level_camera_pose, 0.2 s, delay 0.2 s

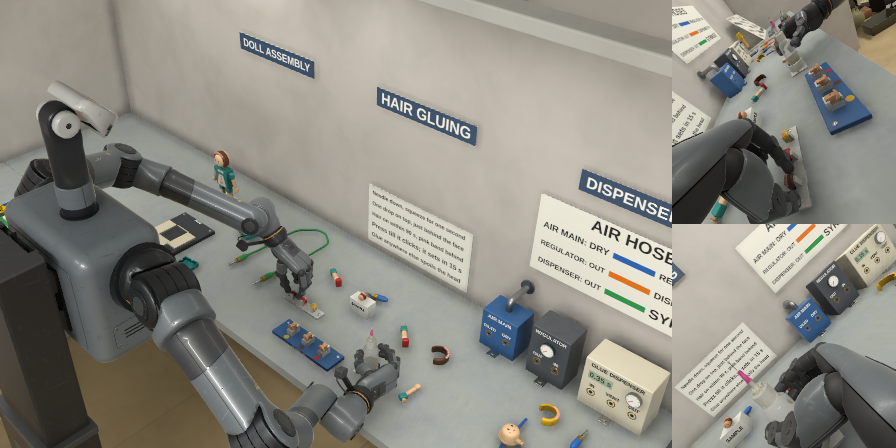R 72 1261 1290, -18 17 97, 98 2 18, 31, tips 16 20 124, 25 68 125, 6 69 125, -13 41 63. L -116 1305 1561, -1 100 -1, -88 0 48, 10, tips 17 -27 124, 25 -64 124, 6 -44 75, -13 -40 66. Camera 1334, 0 58 82, 100 1 0
R518815572482517597598502518031t500500500i500500500m500500500r500500500 L471826640499600499412500548010t500500500i500500500m500500500r500500500

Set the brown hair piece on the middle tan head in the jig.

R518816572482517597598502518016t501506499i500497499m500498499 L471827640499600499412500548011i500496501
